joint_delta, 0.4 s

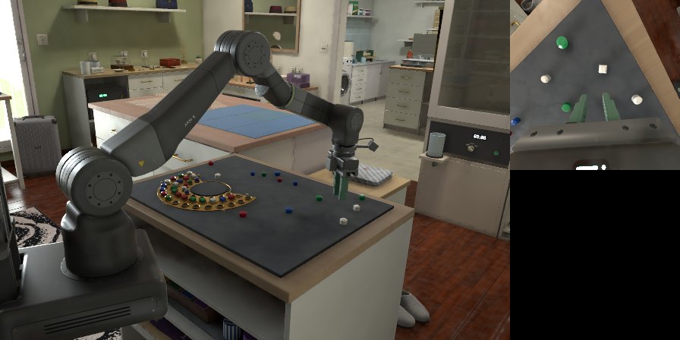R joints -15 64 48 0 68 24, 734 113 58, -1 0 -100, -16 -99 0, 28. Torso joints 504. Base. Camera 40 -846 533, 38 86 -33, 92 -39 2

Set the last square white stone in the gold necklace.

R532563382501552538500 B500500500
